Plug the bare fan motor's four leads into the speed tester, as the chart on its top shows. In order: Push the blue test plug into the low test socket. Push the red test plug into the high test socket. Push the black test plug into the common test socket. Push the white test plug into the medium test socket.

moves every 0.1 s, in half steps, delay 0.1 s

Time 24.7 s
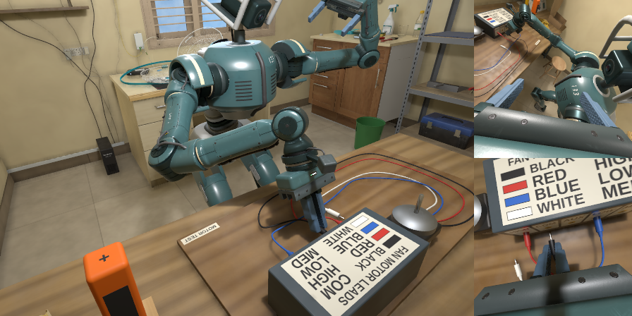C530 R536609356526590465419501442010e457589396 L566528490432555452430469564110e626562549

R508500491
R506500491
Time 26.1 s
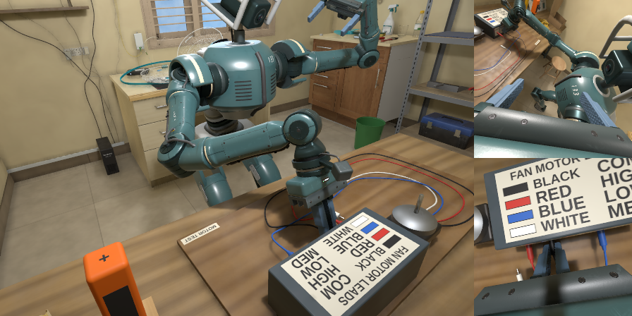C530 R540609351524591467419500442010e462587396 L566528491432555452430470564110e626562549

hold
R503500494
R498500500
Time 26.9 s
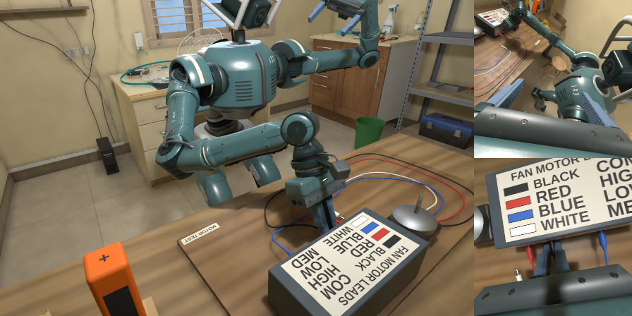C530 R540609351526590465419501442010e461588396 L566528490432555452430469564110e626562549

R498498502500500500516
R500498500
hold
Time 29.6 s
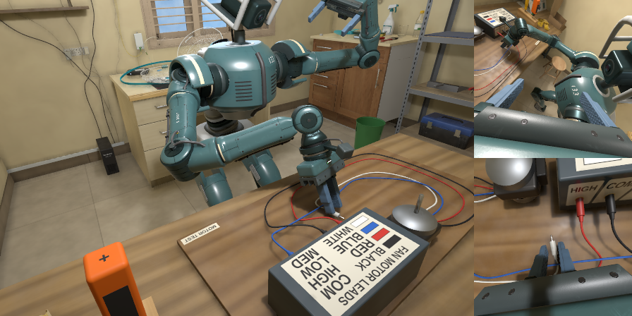C530 R550616378531590468427500431021e462591397 L566528490432555452430469564110e626562549

R500504502
R500502500
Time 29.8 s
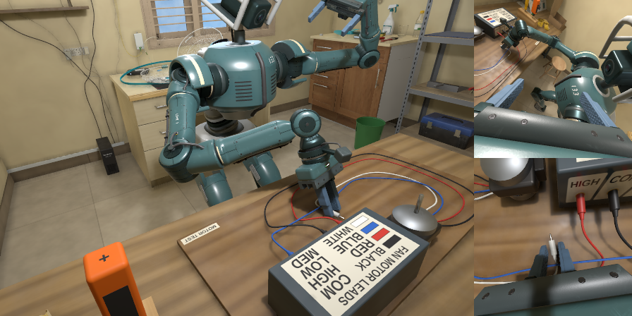C530 R550617378531590468427501431021e462591397 L566528490432555452430469564110e626562549

R500502500500500500479
hold
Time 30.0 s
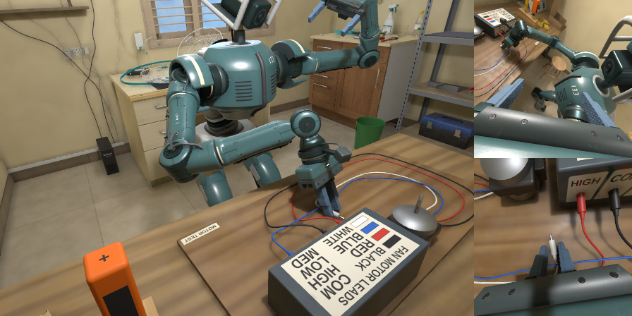C530 R550617378531590468427501431020e462591397 L566528490432555452430469564110e626562549

hold
hold
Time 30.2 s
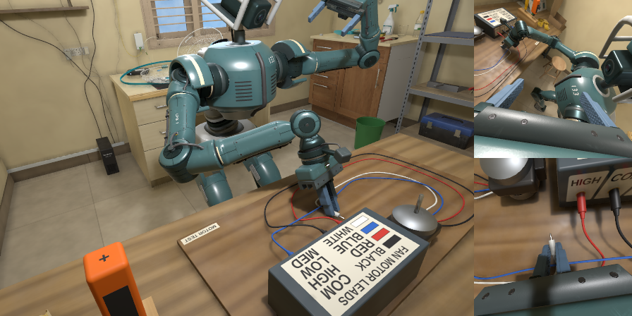C530 R550617378531590468427501431010e462591397 L566528490432555452430469564110e626562549

hold
hold
R500470500
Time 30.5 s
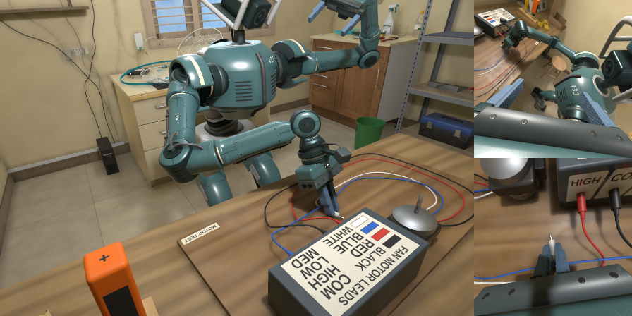C530 R550617378531590468427501431010e462591397 L566528490432555452430469564110e626562549

R498440498
R486424487
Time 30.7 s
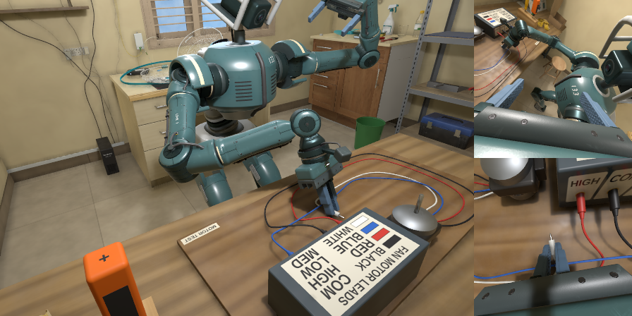C530 R550613378531590468427501431010e463588396 L566528490432555452430469564110e626562549

R470426474500502502500
R448452453500504502500
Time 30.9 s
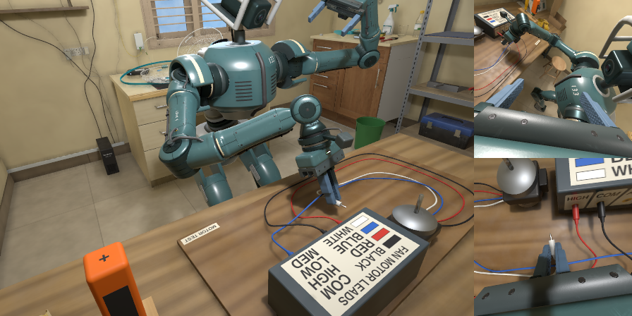C530 R548605376531590468427500431010e462584395 L566528490432555452430469564110e626562549

R429484437500506500500
R420500429500506500500
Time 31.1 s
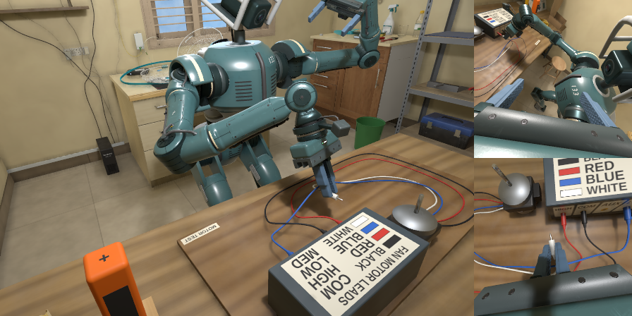C530 R542601371530590467426500433010e455583395 L566528490432555452430469564110e626562549

R420500429500506500500
R420500431500508500500
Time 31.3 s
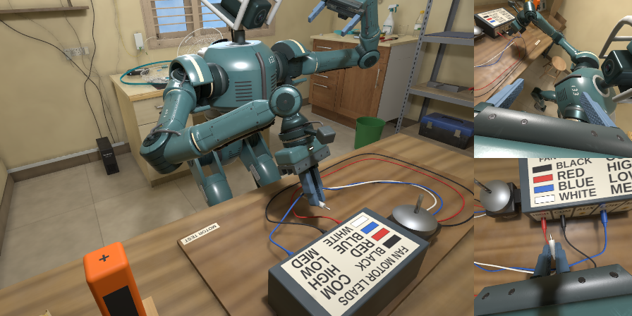C530 R533601363529590467425500434010e448582395 L566528490432555452430469564110e626562549

R420500431500508500500
R420500429500508502500
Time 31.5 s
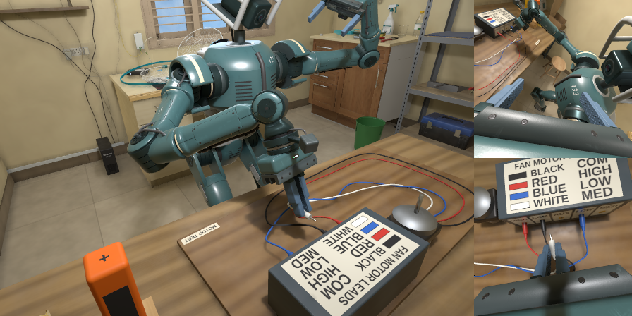C530 R524601355528590466423500437010e441581396 L566528490432555452430469564110e626562549

R424504430498508502500
R438520439498508500500
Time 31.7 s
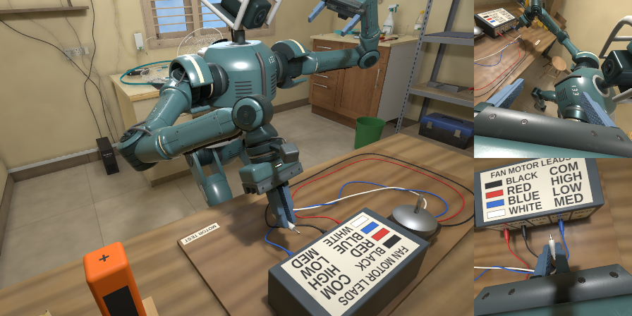C530 R515601348527590465421500439010e436580397 L566528490432555452430469564110e626562549

R455534448500506500500
R480536466500504502500
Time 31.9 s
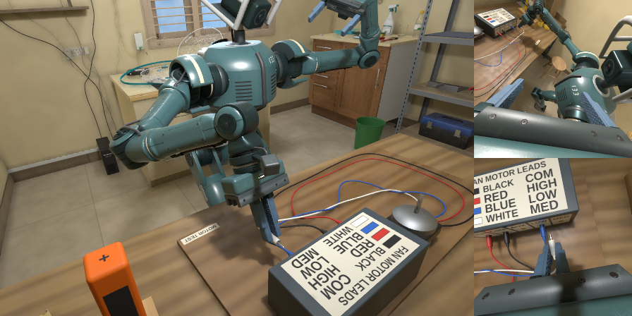C530 R509603341526590464419500441010e434581398 L566528490432555452430469564110e626562549

R500528482
R508516491500502500500
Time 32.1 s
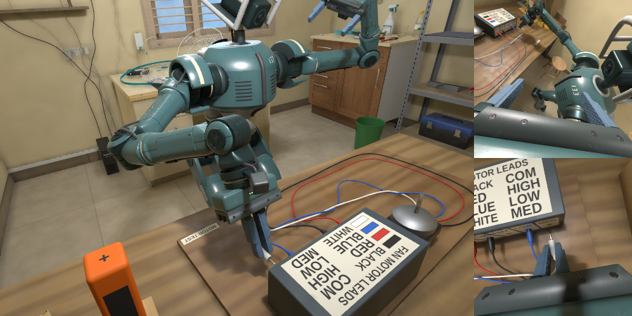C530 R507607338525590464418499442010e434582398 L566528490432555452430469564110e626562549

R505506493
hold
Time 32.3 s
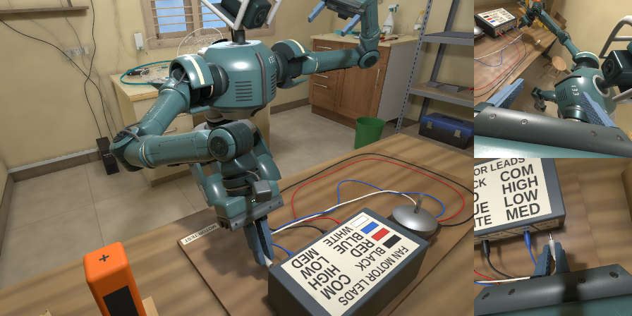C530 R508609337525590464418500443010e435582397 L566528490432555452430469564110e626562549

R502498498
hold
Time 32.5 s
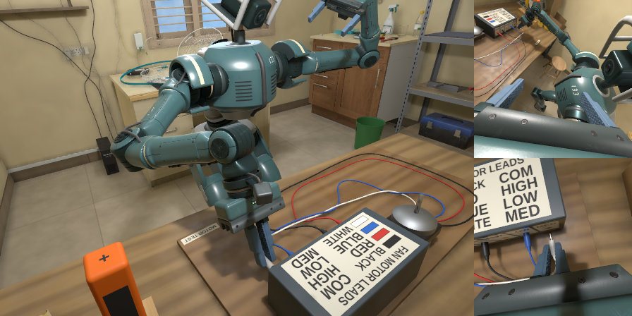C530 R508609337525590464418500443010e435582397 L566528490432555452430469564110e626562549

hold
hold
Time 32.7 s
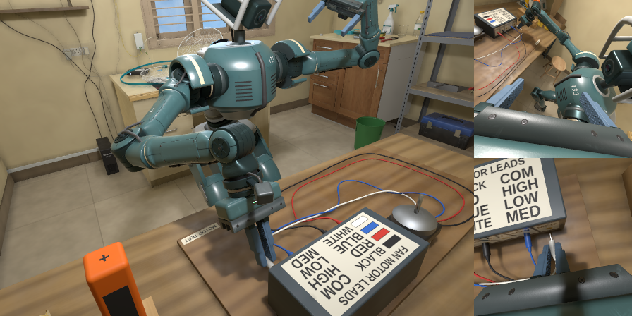C530 R508608337525590464418500443010e436582397 L566528490432555452430469564110e626562549

hold
R500500498
R503502496
R505504493
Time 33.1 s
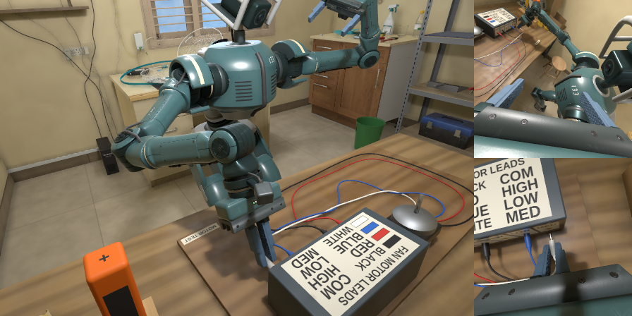C530 R508609336525590464418500443010e436582397 L566528490432555452430469564110e626562549

R508504491
R505502493
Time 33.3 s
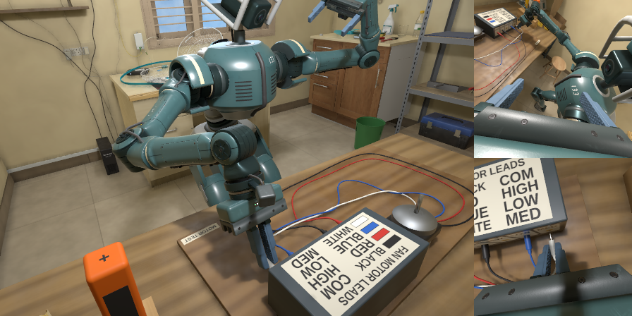C530 R509609335525590464418500443010e437582397 L566528490432555452430469564110e626562549

R503500493
R505500493
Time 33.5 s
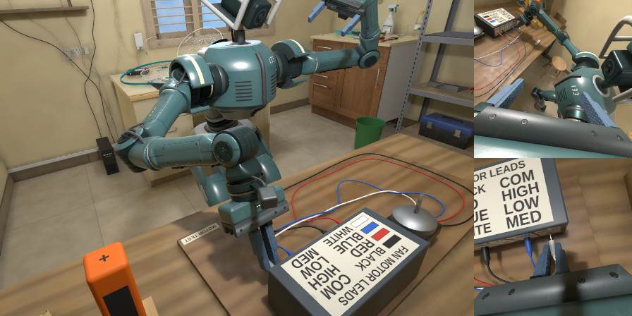C530 R510609335525590464418500443010e438582397 L566528490432555452430469564110e626562549

R508500491
R508502489
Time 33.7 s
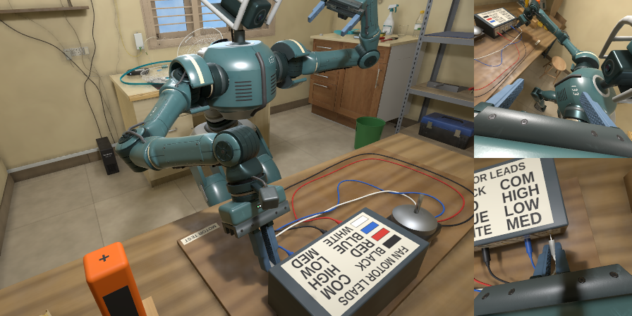C530 R510609334525590464418500443010e439582396 L566528490432555452430470564110e626562549

R508502489
R509502487
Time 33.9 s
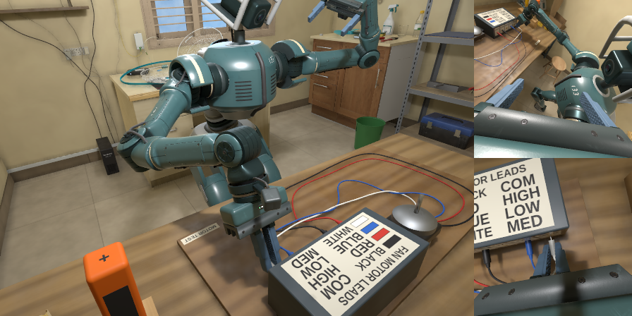C530 R511609333525590464418500443010e440582396 L566528490432555452430470564110e626562549

R509502487
R511502486
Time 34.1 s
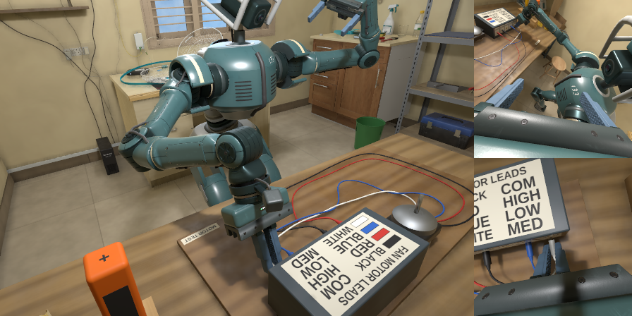C530 R511609333524590465418500443010e441582396 L566528491432555452430470564110e626562549

R511502484
R514502482
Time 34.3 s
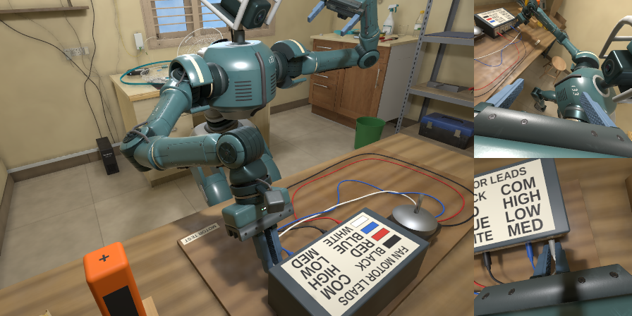C530 R511609333524591466418500443010e442581396 L566528491432555452430470564110e626562549

hold
hold
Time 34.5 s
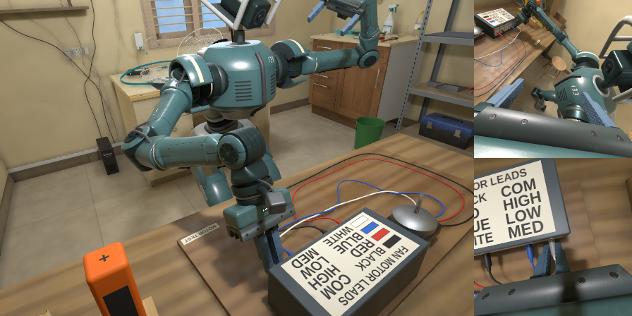C530 R512609332524591465418500443010e443581395 L566528491432555452430470564110e626562549

R509502487
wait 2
R505502495
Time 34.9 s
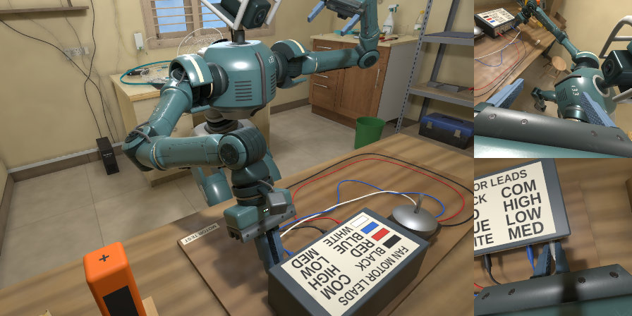C530 R512609332524591465418500443010e443581395 L566528491432555452430470564110e626562549

R500502500
R500502502
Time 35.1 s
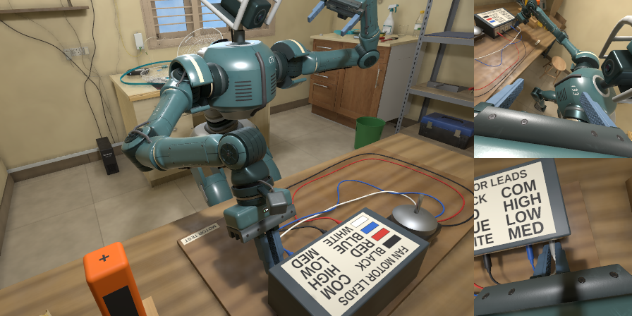C530 R512609332524590464418499443010e442582396 L566528490432555452430470564110e626562549

R500502502
hold
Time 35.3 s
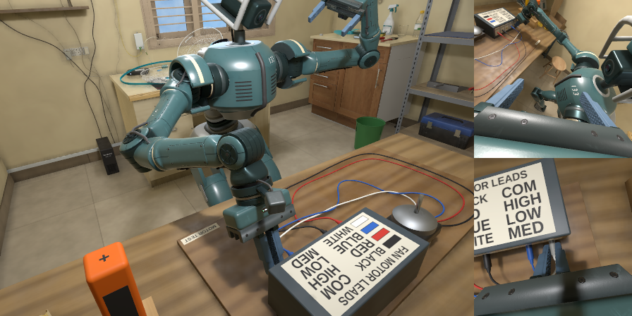C530 R512609332525590464418500443010e441582396 L566528490432555452430469564110e626562549

hold
R500502502500500500516
R500502500
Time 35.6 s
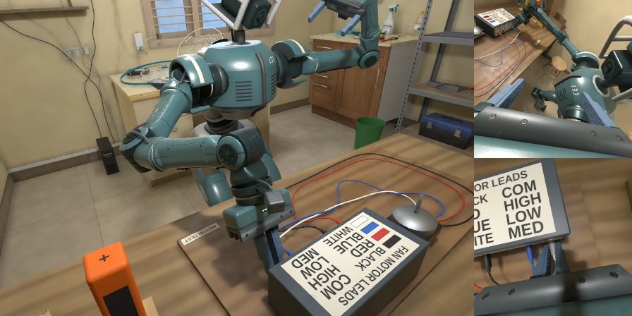C530 R512609332525590463418500443010e441582396 L566528490432555452430469564110e626562549

hold
R500494500
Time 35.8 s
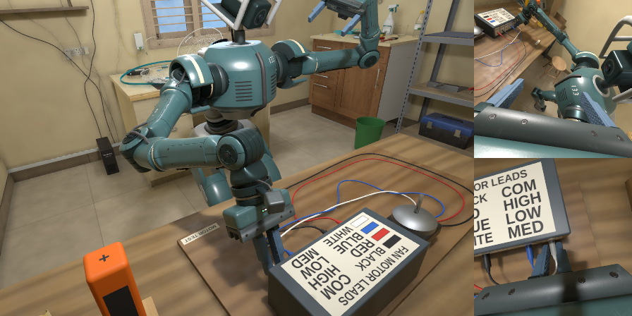C530 R512609332525590464418500443023e441582396 L566528490432555452430469564110e626562549

R494472511
R485444524498500500527
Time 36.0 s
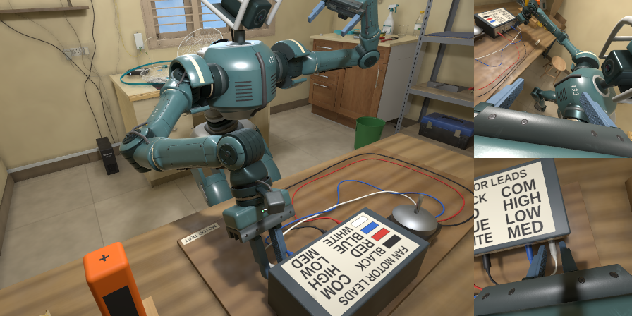C530 R512608332525590464418500443026e440581396 L566528490432555452430469564110e626562549

R475422536496500497500
R469410543495500495540
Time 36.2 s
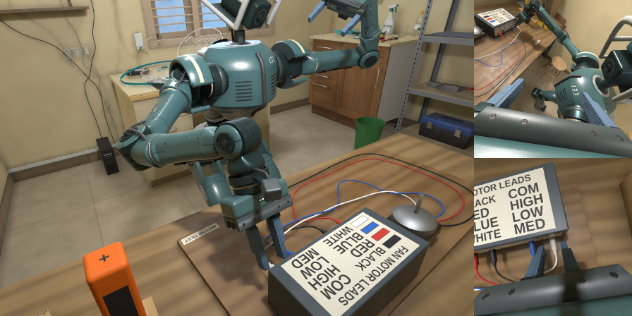C530 R509601336525589463418499443039e437579396 L566528490432555452430469564110e626562549

R467412545491500492536
R470422541491500492500
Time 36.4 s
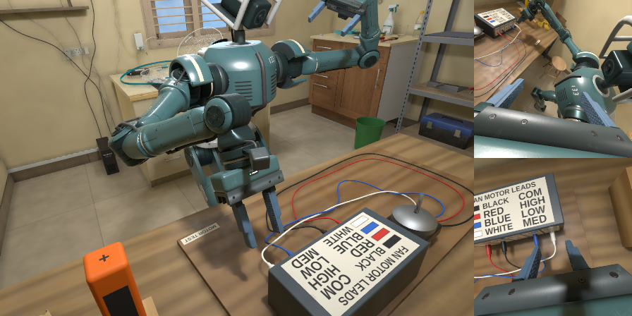C530 R506591341527588460418500443057e432576397 L566528490432555452430469564110e626562549

R478446530493500495500
R488468518495500495500
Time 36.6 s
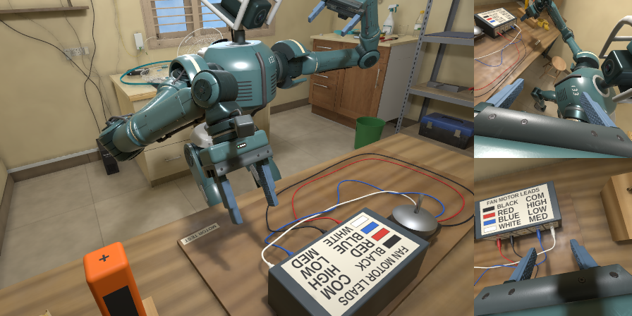C530 R503583345530585457418500443075e428574398 L566528490432555452430469564110e626562549

R495486507496500497500
hold
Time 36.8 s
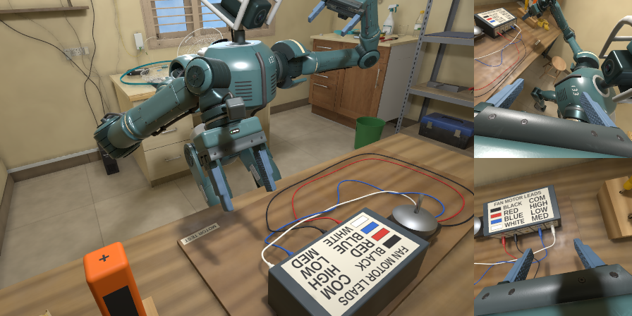C530 R502580347531584455418500443080e427574399 L566528490432555452430469564110e626562549

hold
hold
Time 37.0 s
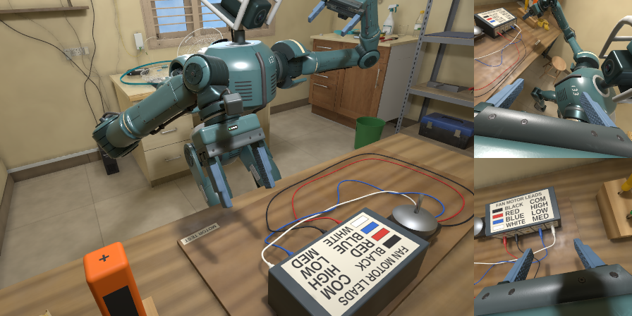C530 R502580347531584455418500443080e427574399 L566528490432555452430469564110e626562549

hold
hold
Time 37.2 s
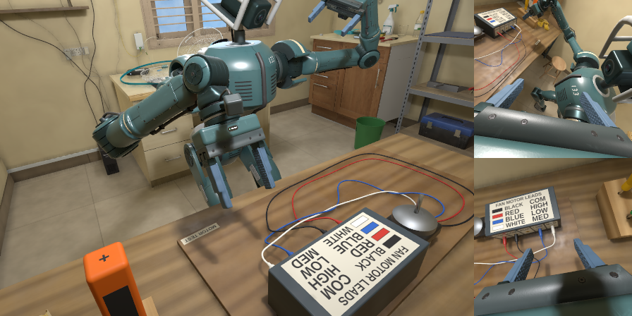C530 R501580346531584455418500443080e427574399 L566528490432555452430469564110e626562549

hold
hold
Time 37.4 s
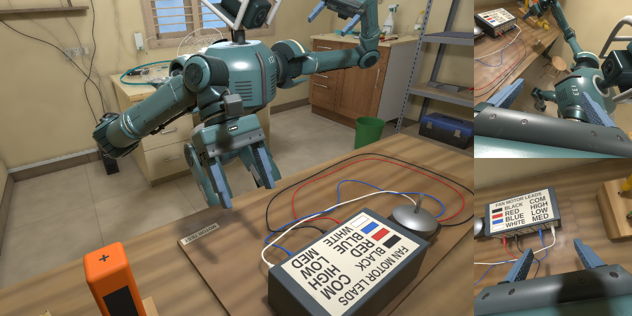C530 R502580346531584455418500443080e427574399 L566528490432555452430469564110e626562549

hold
hold
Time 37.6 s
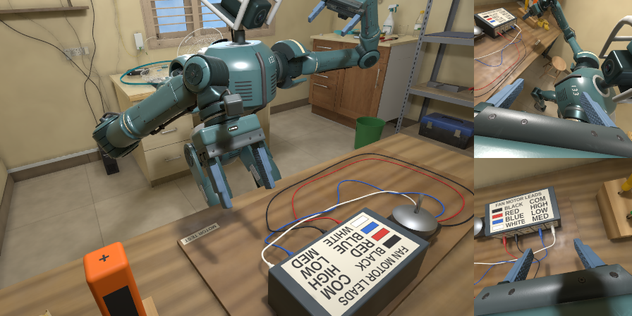C530 R502580346531584455418500443080e427574399 L566528490432555452430469564110e626562549

done
